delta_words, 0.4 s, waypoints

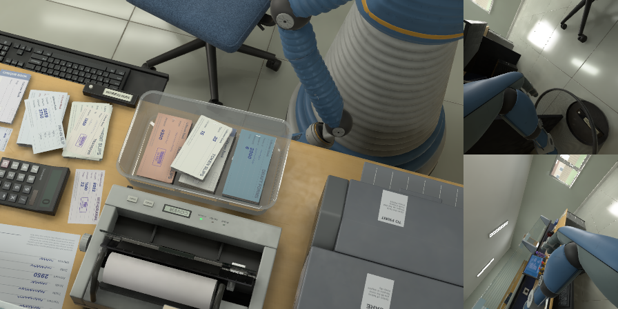R -46 1252 1608, -19 -8 -98, -98 -3 19, 154, tips 26 -17 196, 37 167 199, 7 168 200, -22 168 194. L 239 1995 972, -3 90 -43, 93 -14 -34, 110, tips 27 17 196, 27 -167 197, 11 -70 119, -18 -65 106. Camera 2350, 3 88 47, 100 -3 0

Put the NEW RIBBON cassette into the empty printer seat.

R away 1 tipaway 0 L left 67 up 121 away 86 cw 8 tipleft 11t500500500i500500500m500500500r500500500
